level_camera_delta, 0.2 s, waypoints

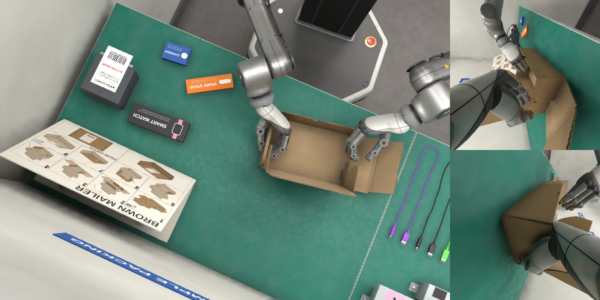R 107 1382 190, -32 57 -75, 95 13 -30, 3, tips 17 41 133, 24 61 133, 7 61 133, -11 60 131. L 361 1319 170, -22 66 -72, 97 6 -24, 20, tips 16 -33 134, 25 -69 136, 7 -69 135, -12 -69 131. Base. Camera 1414, 0 99 14, 100 0 0

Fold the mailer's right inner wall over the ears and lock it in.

R499508499497500500497t504535481i498485493m499494497r500497499 L538468497514498506503t500501500i500498500m500499500r501499500 B500500500
